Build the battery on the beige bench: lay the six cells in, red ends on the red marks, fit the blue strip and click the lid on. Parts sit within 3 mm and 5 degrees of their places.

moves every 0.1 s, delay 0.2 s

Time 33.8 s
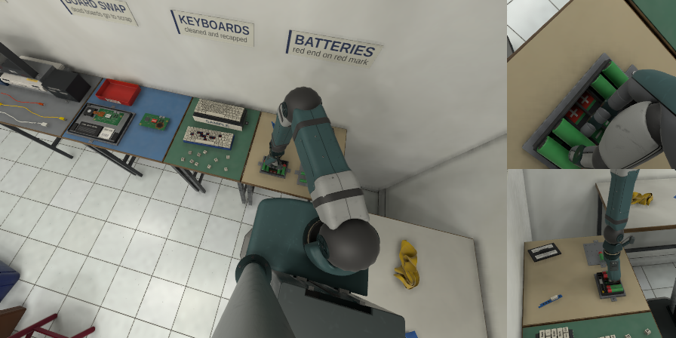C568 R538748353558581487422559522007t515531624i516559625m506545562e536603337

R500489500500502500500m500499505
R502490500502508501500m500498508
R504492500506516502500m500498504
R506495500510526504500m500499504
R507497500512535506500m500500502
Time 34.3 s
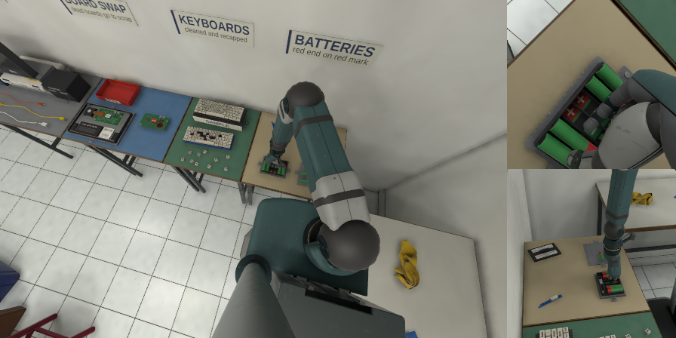C568 R538743353557581485423559526015t515526624i515568625m506543568e536598337

R509498500514539509500
R510498500515540510500m500501502
R510499498514540512500
R510499497514539514500
R510500496515538516500
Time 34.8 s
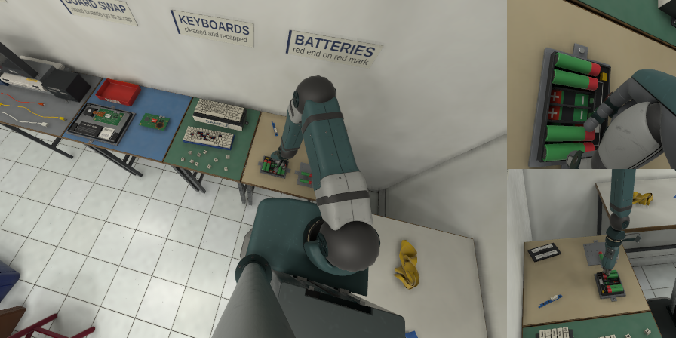C568 R541742353533591476449539577015t515525624i515569625m507542573e542595337

R511500496515537517500
R510500496513532517500
R508500497512527515500
R506500498508518510500
R503500499504509505500
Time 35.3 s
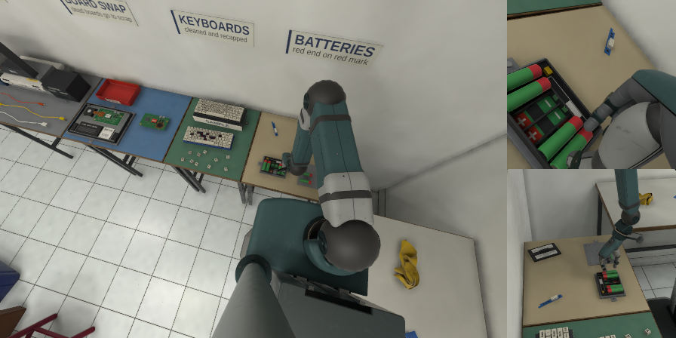C568 R544742351493599491505509599016t515525624i515569625m507543574e550600339

R501500499502503502500
hold
hold
hold
R501503501499500500500
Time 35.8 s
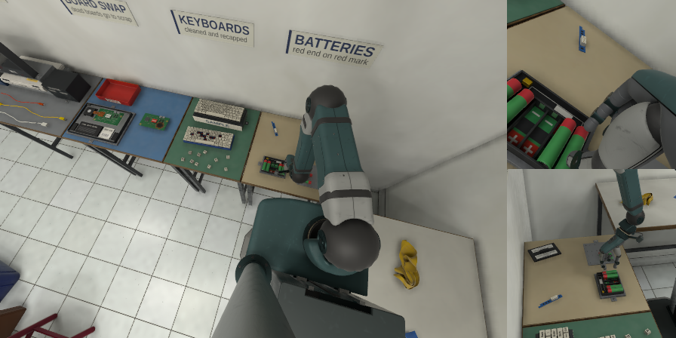C568 R545742351482598501522503598016t515525624i515569625m507543574e552604339

R501505500
R501507500
R500508500
R500510500501501501500
R499513500502502501500
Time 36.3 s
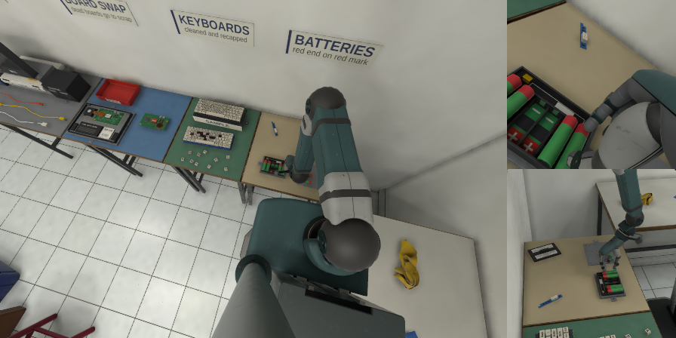C568 R545744351482598501522503598016t515525624i515569625m507543574e552605339

R499515500502501501500
R499516500502501501500
R499511500
R499510499t500500501i500502501
R499503499500500500500t500501500i500498500
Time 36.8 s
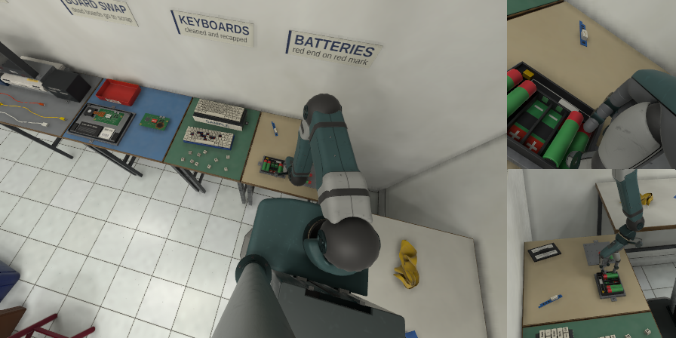C568 R545748352480598505524500597015t515525624i515567625m507543574e552611340

R498495499t501505499i501494499m500500498
R494491501500500501500t501506499m500500497
R490491502500500502500t500498500i500503500m500500501
R490497502500500503500t499496501
R492504502i499505501
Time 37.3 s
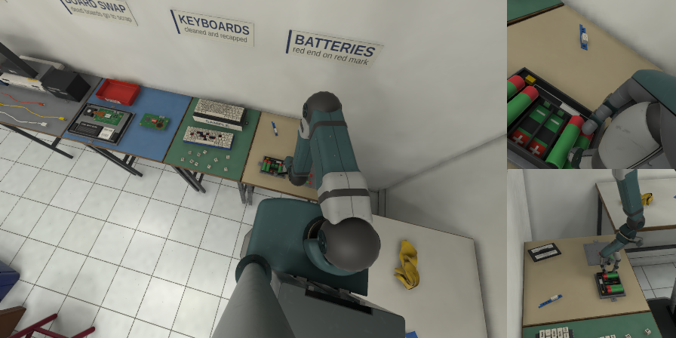C568 R543746352479598505524501597008t516530623i516563624m507543572e551609339

R495509501
R496512501501500501500
R497513500
R498512500i499502501
R499509500
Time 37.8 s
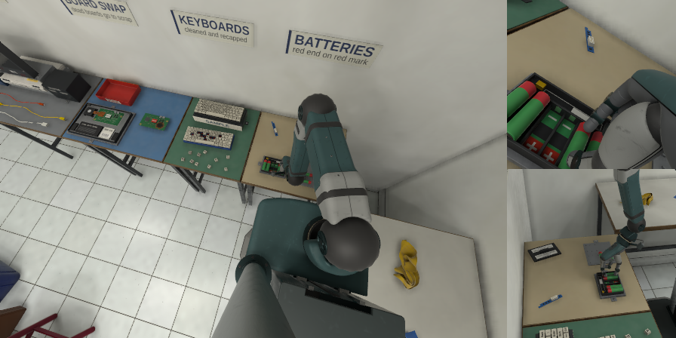C568 R540748353476597506524500597015t515526624i515567625m507543574e548611339

R499505500t500499501
R497498501500500501500
R492491502500500502500i500503501
R480490505501500505500i500502500
R470494506502500507500i500500499
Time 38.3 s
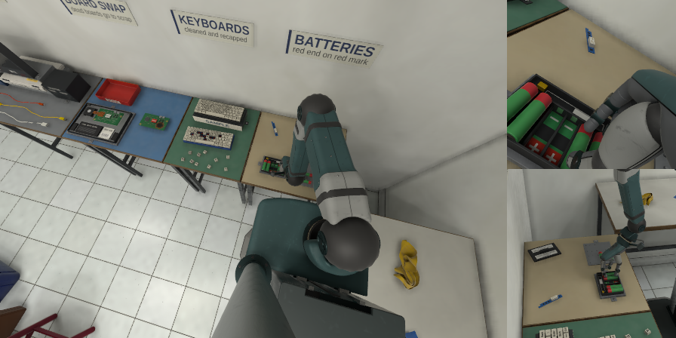C568 R540748353476597506524500597016t515525624i515568626m507543574e548611339

R467499508502501508500i500499499
R471502507501501507500
R483507504501500504500
R494511501
R499513500500499500500
